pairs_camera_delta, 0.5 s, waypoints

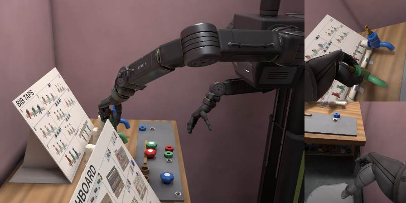R 215 128 1452, 6 97 -23, -89 16 43, 81, tips 13 -10 103, 18 89 104, 3 90 105, -11 90 102, -24 88 86. L -144 71 1139, -1 95 32, 83 18 -52, 28, tips 12 -19 104, 20 -60 105, 4 -60 105, -8 -34 49, -18 -34 44. Camera 570, 3 -94 -33

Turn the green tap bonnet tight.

R: position x=+1 y=+0 z=+0 | L: position x=-1 y=-1 z=+0 rotation rx=-0.6 ry=+53.7 rz=+19.1 grip=-15 thumb thumb_x=+2 thumb_y=-26 thumb_z=-9 index index_x=-2 index_y=+17 index_z=-5 middle middle_x=+1 middle_y=+10 middle_z=-3 ring ring_x=+0 ring_y=-1 ring_z=-1 little little_x=+0 little_y=-1 little_z=-1
